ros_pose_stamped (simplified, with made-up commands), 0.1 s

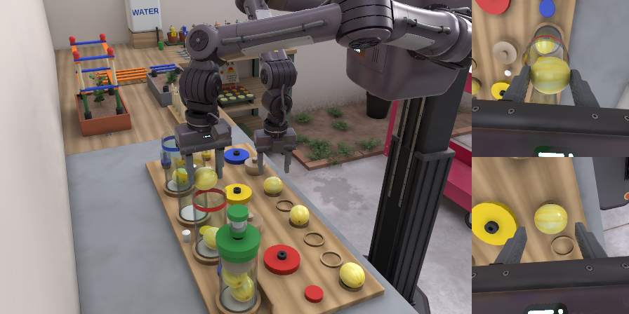R 381 -13 98, 0 0 -100, -99 15 0, 67. L 622 190 240, 0 0 -100, 99 10 0, 53. Base. Camera 766 952 727, -24 -84 -49, -96 27 -1
right_pose: {position: {x: 0.3809, y: -0.0134, z: 0.0978}, orientation: {x: -0.650, y: 0.760, z: 0.000, w: 0.001}}
right_gripper: {position: 0.0667}
left_pose: {position: {x: 0.6219, y: 0.1899, z: 0.2404}, orientation: {x: -0.670, y: -0.743, z: -0.001, w: 0.000}}
left_gripper: {position: 0.0534}
base: {forward: 0.0000, left: 0.0000, turn_left: 0.000}

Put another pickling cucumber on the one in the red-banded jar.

right_pose: {position: {x: 0.3810, y: -0.0134, z: 0.0977}, orientation: {x: -0.650, y: 0.760, z: 0.000, w: 0.001}}
left_pose: {position: {x: 0.6217, y: 0.1901, z: 0.2385}, orientation: {x: -0.670, y: -0.743, z: -0.001, w: 0.000}}
left_gripper: {position: 0.0512}
